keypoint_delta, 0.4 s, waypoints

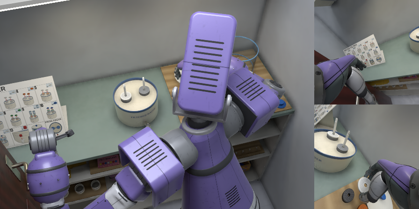R 94 1144 1069, -1 100 2, -73 -2 68, 44, tips 15 17 124, 24 76 126, 7 76 125, -10 41 58. L -409 995 605, 0 100 0, 61 0 -80, 96, tips 15 12 123, 21 -106 124, 4 -106 125, -13 -107 122. Base. Camera 1307, -2 78 63, 100 3 0

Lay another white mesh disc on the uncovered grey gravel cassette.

R420443483492499512507499484t500507499i500496499m500497499r500500500 L500500500500500500500500500 B500500500
